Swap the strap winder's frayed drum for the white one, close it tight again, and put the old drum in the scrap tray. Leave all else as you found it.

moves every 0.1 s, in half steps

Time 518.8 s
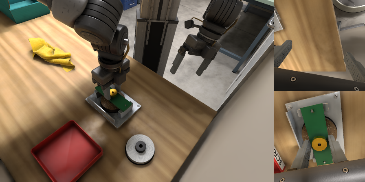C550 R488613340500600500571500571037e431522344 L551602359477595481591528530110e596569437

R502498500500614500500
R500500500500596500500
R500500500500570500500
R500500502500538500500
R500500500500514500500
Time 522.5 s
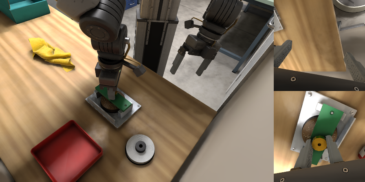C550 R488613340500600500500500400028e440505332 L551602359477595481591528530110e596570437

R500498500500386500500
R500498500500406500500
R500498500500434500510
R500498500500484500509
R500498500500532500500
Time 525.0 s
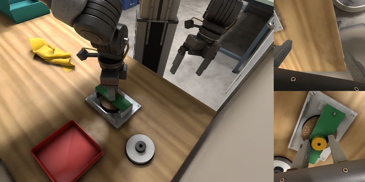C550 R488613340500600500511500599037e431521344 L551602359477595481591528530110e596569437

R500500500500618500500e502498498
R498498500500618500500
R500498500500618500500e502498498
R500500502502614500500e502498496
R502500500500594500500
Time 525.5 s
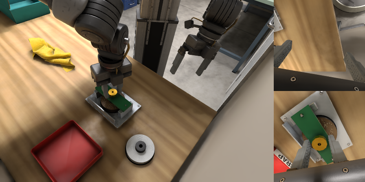C550 R488613340500600500591500542037e432521344 L551602359477595481591528530110e596569437

R500500500500570500500e498500500
R500500500500538500500
R500500500500514500500
hold
R500500500500500500485
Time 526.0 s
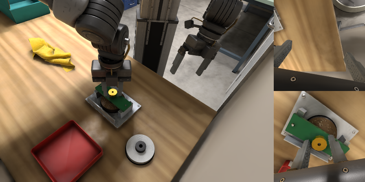C550 R488613340499600500599501511037e432521344 L551602359477595481591528530110e596570437

hold
hold
hold
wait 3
R500500500500500500490
hold
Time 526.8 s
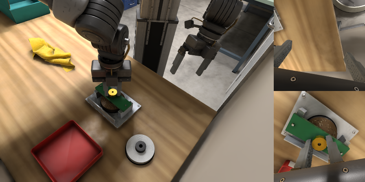C550 R488613340500600500599500511028e432521344 L551602359477595481591528530110e596570437

hold
hold
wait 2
R500500500500478500500
R500500500500450500500
R500500500500418500500
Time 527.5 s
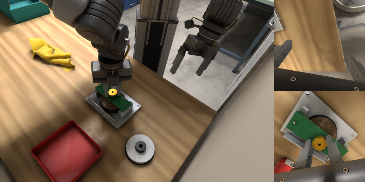C550 R488613340500600500596500526028e432521343 L551602359477595481591528530110e596570437

R500500500500396500500
R500500500500386500500e503478486
R500500500500382500500
R502500500500382500500
R502500500500382500500
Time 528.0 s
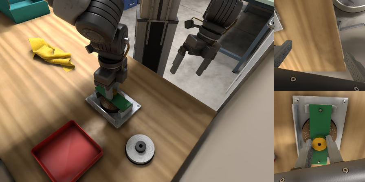C550 R488613340500600500534500594028e433516341 L551602359477595481591528530110e596569437

R502500500500380500500e510478483
R502498500500380500500
R502498500500382500500
R502498500500384500500
R502498502500382500500e514478485
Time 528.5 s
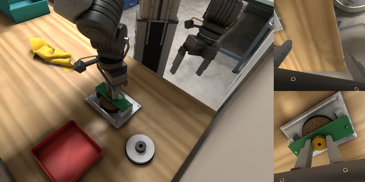C550 R488613340500600500437500578028e435512337 L551602359477595481591528530110e596570437

R502498502500382500500
R502498502500382500500
R502498502500382500500e518476484
R500498502500382500500
R500498502500382500500
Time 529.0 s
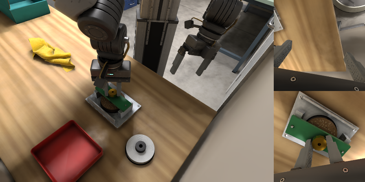C550 R488613340501600500401501486028e439505333 L551602359477595481591528530110e596570437

R500498502500382502500e506496497
R500498502500382502500
R500498502500382500500e500504502
R500498502500382500500
R500498502500382500500e500500500
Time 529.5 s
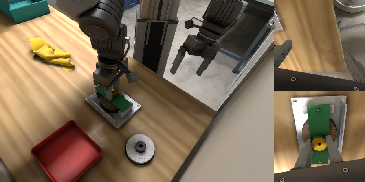C550 R488613340500600500461500408028e440504332 L551602359477595481591528530110e596569437

R500498502500382500500e502498498
R500498500500380500500e498504502
R500498500500384500500e500502502
R500498500500404500500
R500498500500434500510
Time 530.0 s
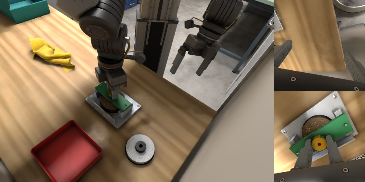C550 R488612340500600500554500416028e440504332 L551601359477595481591528530110e596569437

R500498500500484500509
R500498500500532500500
R500498500500576500500
R500500502500604500500
R500502500500616500500
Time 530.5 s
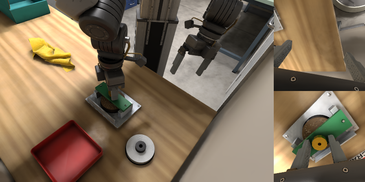C550 R488612340500600501525501403037e438506334 L551602359477595481591528530110e596569437

R500502500500618500500
R500500500500618500500e489518511
R500500500500618500500
R500500500500616500500
R500500500500618502500
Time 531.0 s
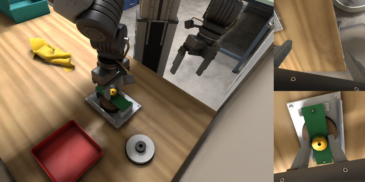C550 R488612340501600501430501429037e435512337 L551602359477595481591528530110e596570437

R500500500500618502500
R500500500500616500500
R500500500498618500500
R500500500500618500500e495516512
R500500502500616500500
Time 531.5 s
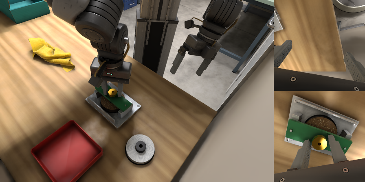C550 R488612340500600500402500522037e432517341 L551602359477595481591528530110e596570437

R500500500500618500500
R500500500500618500500
R500500500500618500500
R500500500500618500500e501510506
R500502500500618500500e504498496
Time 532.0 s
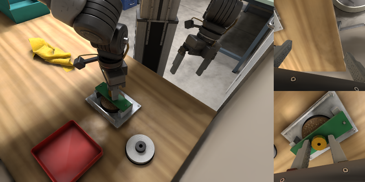C550 R488612340500600500468500595037e431522344 L551602359477595481591528530110e596570437

R502500500500618500500
R500500500500618500500e502498498
R500500502500616500500e502496498
R500500500500618500500
R500500500500618500500e502498498
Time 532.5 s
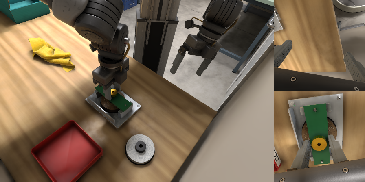C550 R488613340500600499564501577037e432521344 L551602359477595481591528530110e596569437

R500500500500614500500
R500500500500594500500e500500500
R500500502500570500500
R500500500500538498500
hold
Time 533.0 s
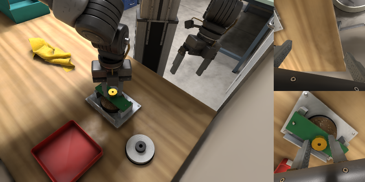C550 R488613340500600500599500515037e431522344 L551602359477595481591528530110e596569437

R500500500500502500500
R502498500500500500485
hold
R500500500
hold
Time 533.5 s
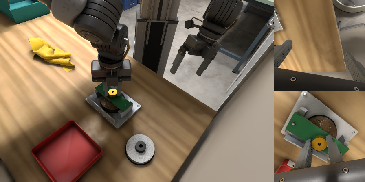C550 R488613340500600500599500514028e431522345 L551602359477595481591528530110e596569437

hold
hold
hold
R500500500500500500490
hold
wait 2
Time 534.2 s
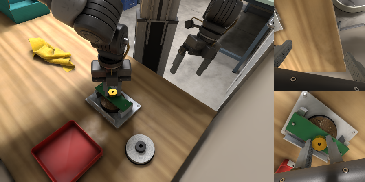C550 R488613340500600500599500514028e431522344 L551602359477595481591528530110e596569437

hold
hold
R500500500500478500500
R500500500500454500500
R500500500500424500500
R500500500500402500500
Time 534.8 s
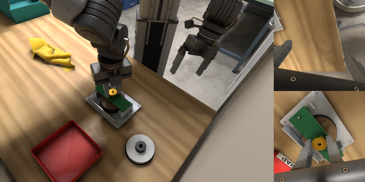C550 R488613340500600500587500550028e431521344 L551602359477595481591528530110e596569437

R500500500500390500500e508480483
R500500500500388500500
R500500500500388500500
R500500500500388500500
R500500500500388500500e510478485
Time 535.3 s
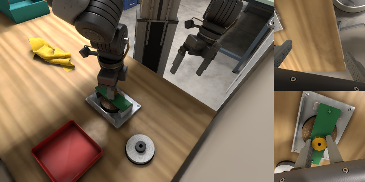C550 R488612340500600500508500600028e433516340 L551602359477595481591528530110e596570437

R500500500500388500500
R500500500500388500500
R500500500500388500500
R500500500500388500500e512478485
R500500500500388500500
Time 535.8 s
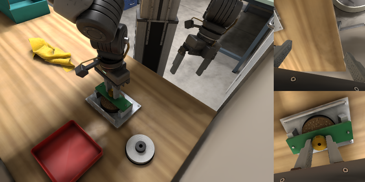C550 R488612340500600500422500563028e435511337 L551602359477595481591528530110e596569437

R500500500500386500500
R500500500500386500500
R500500500500386500500e516478486
R500500500500388500500
R500500500500388500500
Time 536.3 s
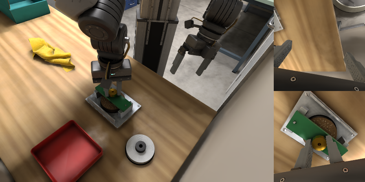C550 R488612340500600500404500470028e439506334 L551602359477595481591528530110e596569437

R500500500500388500500
R500500500500388500500e504496496
R500500500500390500500
R500500500500390500500e498504502
R500500500500388500500
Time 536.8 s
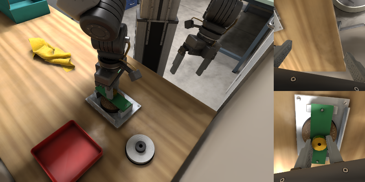C550 R488612340500600500471500404028e440504332 L551602359477595481591528530110e596570437

R500500500500388500500e496504504
R500500500500392500500
R500498500500408500500
R500498500500432500500e498500500
R500494500500464500500
